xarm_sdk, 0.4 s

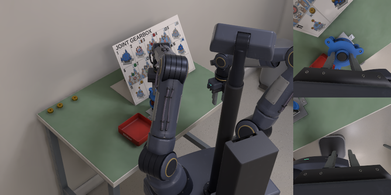R 298 -194 132, 0 1 -100, 3 -100 -1, 35. L 458 10 119, 0 0 -100, -45 -89 0, 43. Base. Camera -775 595 1282, 69 -29 -66, -39 -92 0
right.set_servo_cartesian([297.8, -193.9, 132.3, -179.7, 0.1, 1.7])
right.set_gripper_position(273)
left.set_servo_cartesian([458.3, 10.1, 119.4, 180.0, 0.0, -27.0])
left.set_gripper_position(332)
base.move(0.0, 0.0, 0.0)

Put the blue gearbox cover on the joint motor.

left.set_servo_cartesian([458.7, 9.9, 108.5, 180.0, 0.1, -26.9])
left.set_gripper_position(259)
